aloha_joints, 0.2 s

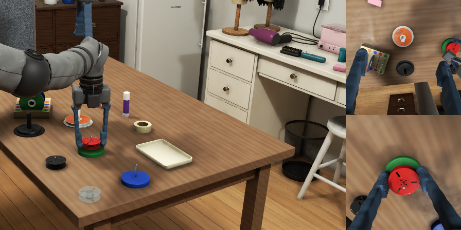R joints 68 -8 -84 55 99 -103 4, 555 112 34, 1 -2 -100, 100 0 1, 49. L joints 89 52 -78 91 135 -127 88, 564 327 276, 0 0 -100, 6 -100 0, 124. Camera 333 -1256 680, 30 88 -37, 95 -29 7
[1.558, 0.900, -1.362, 1.587, 2.350, -2.211, 1.531, 1.00, 1.189, -0.135, -1.462, 0.953, 1.720, -1.804, 0.078, 0.39]

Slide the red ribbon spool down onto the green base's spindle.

[1.558, 0.900, -1.362, 1.587, 2.350, -2.211, 1.531, 1.00, 1.180, -0.139, -1.466, 0.941, 1.706, -1.790, 0.067, 0.35]
